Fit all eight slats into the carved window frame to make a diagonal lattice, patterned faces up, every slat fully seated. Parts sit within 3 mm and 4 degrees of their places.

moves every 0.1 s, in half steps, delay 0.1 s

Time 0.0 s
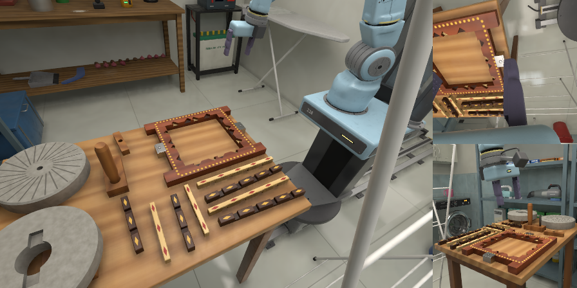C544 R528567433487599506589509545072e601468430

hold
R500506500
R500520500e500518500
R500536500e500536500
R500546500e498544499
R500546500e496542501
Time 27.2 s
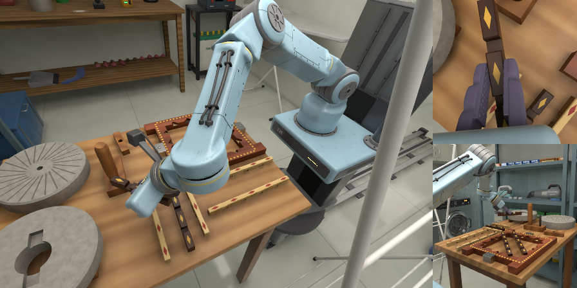C544 R465599320433572519528500596015e522529381

R544498558501452498500e499446606
R550500564501448498500e505450614
R553502567501446498500e509456615
R554504565501446498500e513464615
R554502565501446498500e517470614
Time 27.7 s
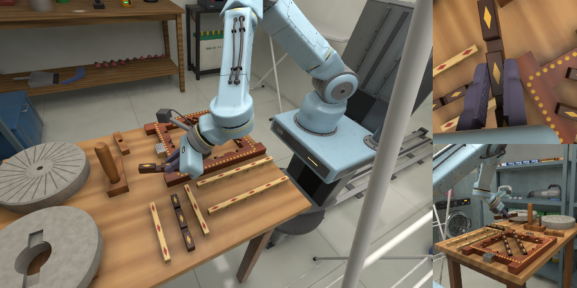C544 R478598337431571486479500598015e524516411

R554504565499446497500e522478614
R554504565499446497500e526484613
R554502565501446498500e530490614
R554502565501446498500
R555504566498446499500
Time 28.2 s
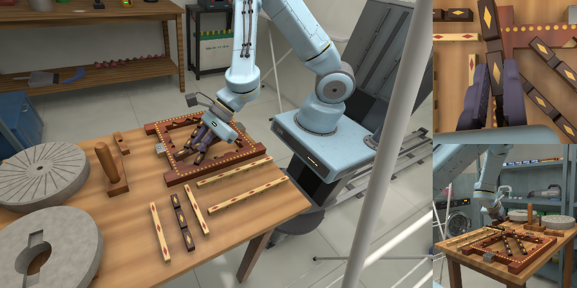C544 R493598355448572454434500575015e532512442

R555504566498446499500
R550506562501450498500
R545508558501454498500
R537510547498462499500
R524508534498474499500
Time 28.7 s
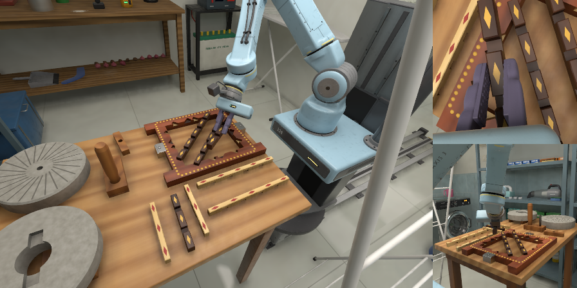C544 R507600371473571436408500539015e544510460

R512506519500484500500
R504504508
R499502502
hold
hold
B497500500
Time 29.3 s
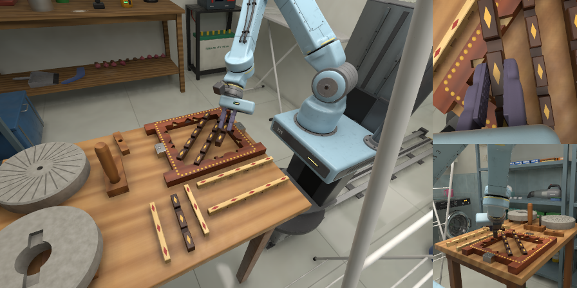C544 R509601374477572434405500533015e546509462

B491500500
B486500500
B488500500
hold
hold
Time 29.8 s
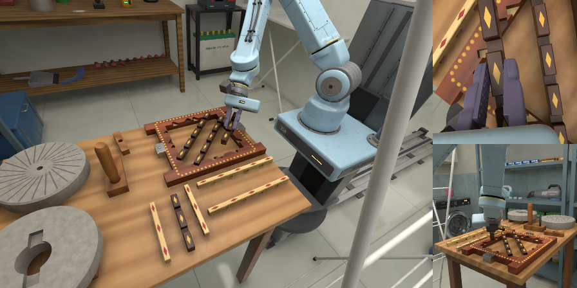C544 R513601376477571434405500533015e550509464

hold
hold
hold
R497512497
R495524496497500501500
R493536495
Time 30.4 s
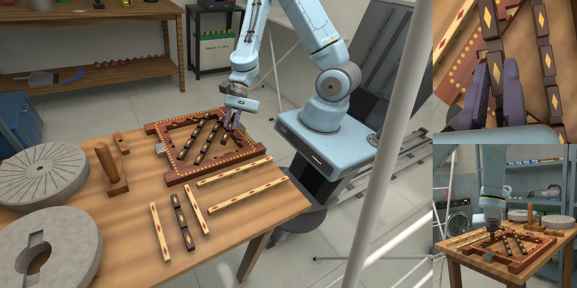C544 R513602375477571434405500533015e549510464

R495540496497500501500e460564529
R498536495e467560529
R500530500
R502522501
R500516500
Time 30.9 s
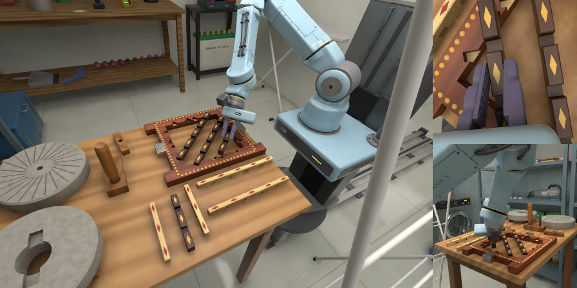C544 R511612374476570433406500533015e539526471

R500514500
R500514500
R502514501
R502510501
R500506500500500500500
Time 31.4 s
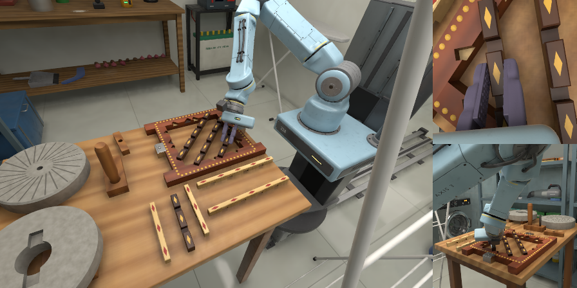C544 R511616375476570433406499533015e537531473

hold
hold
R500506500500500500512
hold
hold
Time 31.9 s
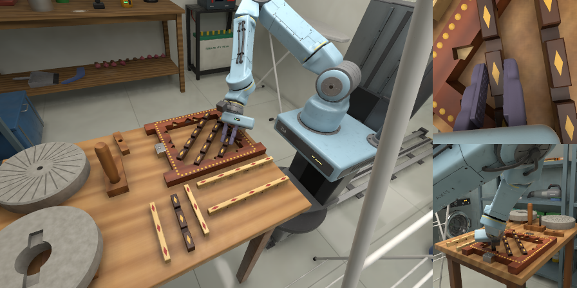C544 R511617375476570432405499533026e537532473

hold
hold
hold
R500480500
R498460499500498500500
R493442489500492500500
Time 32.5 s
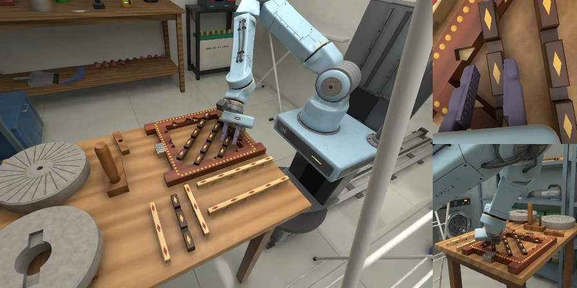C544 R511612374477570432405499532027e539526471

R484436473498484499500
R474446447497478501500
R464468426497476501500
R458486413497476501500
R459494412497476501500
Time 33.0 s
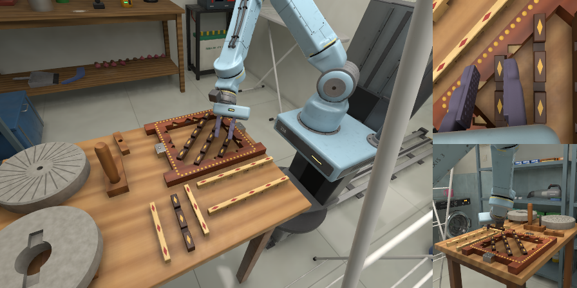C544 R504601359490568428401499513027e539511448

R458498415497476501500
R458500415498476499500
R456500413496476499500
R457500411496476501500
R457500415497476501500
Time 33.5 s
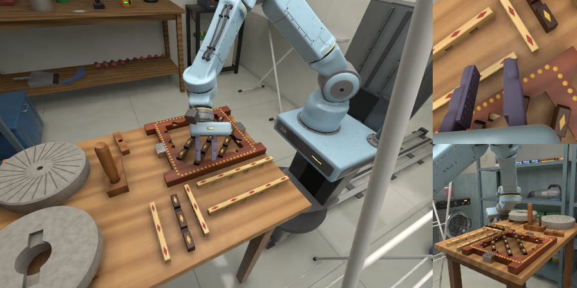C544 R492601335508566425401500490027e528516424

R458500413498476499500
R460502414498476499500
R459504416496476499500
R463506424496478501500
R467508436497482501500
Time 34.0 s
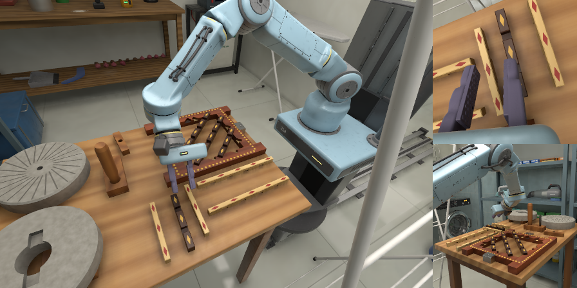C544 R481602312525564428406500467027e519532402

R477508452498488499500
R486508468498492499500
R493502485
hold
hold
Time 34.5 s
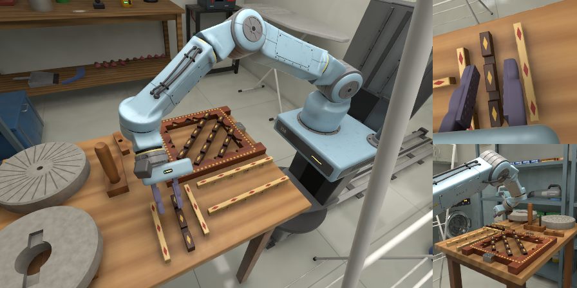C544 R478603304530563429408500460027e517541394

hold
R508510503
R517524506
R520536509
R520542509
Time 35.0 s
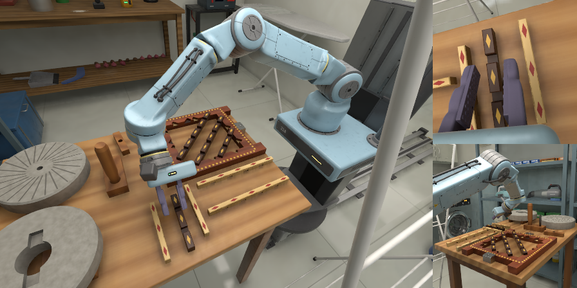C544 R481607305530563429408500461027e517540395

R514542507
R508536503
R502532501
R500530500
R502522501
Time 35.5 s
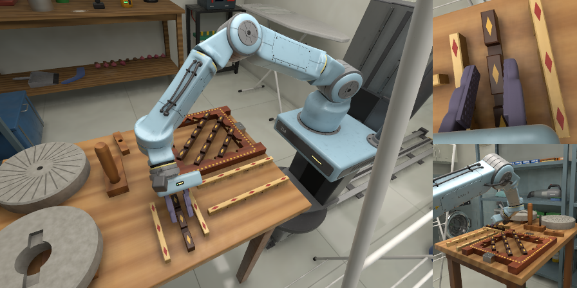C544 R483617306530563429408500461027e515545395

R504516501
hold
hold
hold
R502500501500500500473
hold
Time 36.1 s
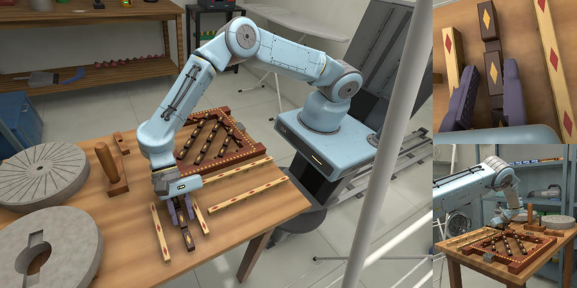C544 R483619306530563429408500461027e515545395

R500500500
hold
hold
hold
R500496500
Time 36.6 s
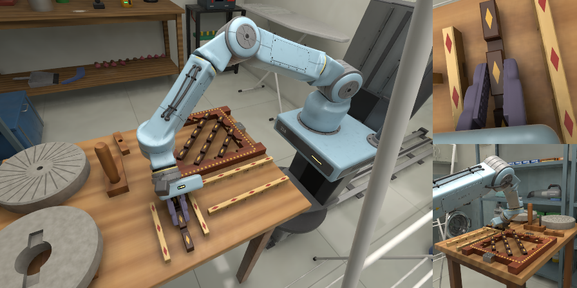C544 R483619307530563429408500461015e515545395

R500480500
R500458500
R499432504500506500500
R496416511500514500500
R493422544500520500500
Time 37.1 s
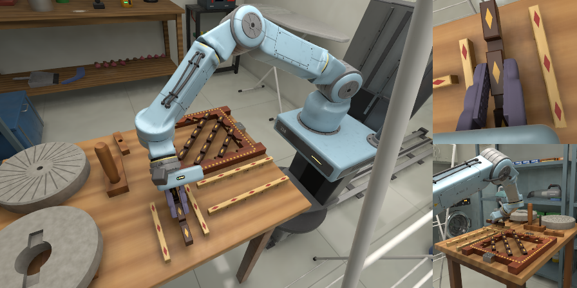C544 R483608307528563428407500464015e517539396

R491444575500524500500e524434572
R487466597498524499500
R487484604500524500500
R487496605501524498500
R488498608501526498500
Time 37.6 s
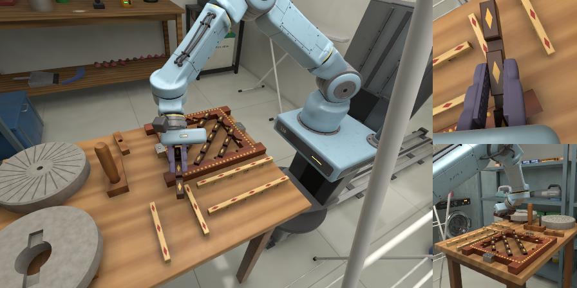C544 R480597332510563423401500488015e525520419

R488500608500526500500
R488500606500524500500e525480581
R487500605500524500500
R487502605500524500500
R488504606500524500500
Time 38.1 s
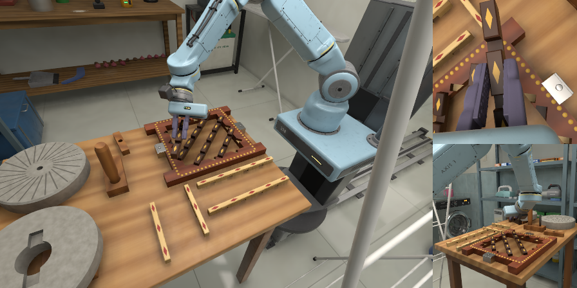C544 R476597362491563423401500512015e533514440

R488504606500524500500
R490506594500522500500
R491508580500520500500
R492510559500514500500
R496508537500508500500
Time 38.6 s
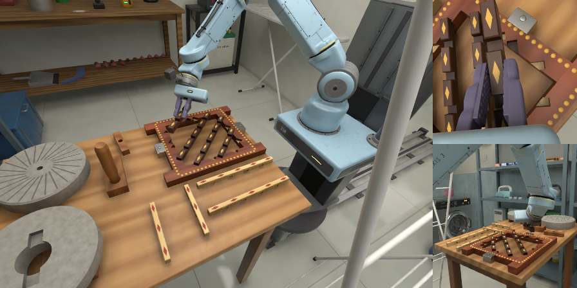C544 R473599386476563426405500530015e539513454

R499506516500504500500
hold
hold
hold
R498512499
R496526501e485522512
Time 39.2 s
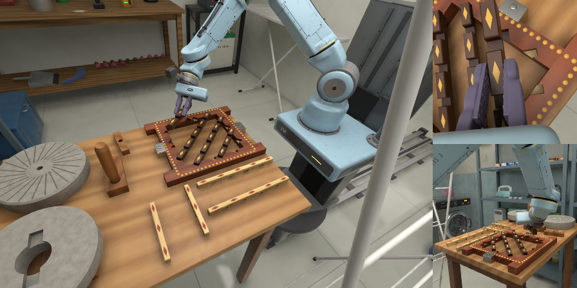C544 R473600388475563427405500532015e539514455

R494542500e478532516
R496546499502500501500e476536513
R499542497
R502534501
R501524503
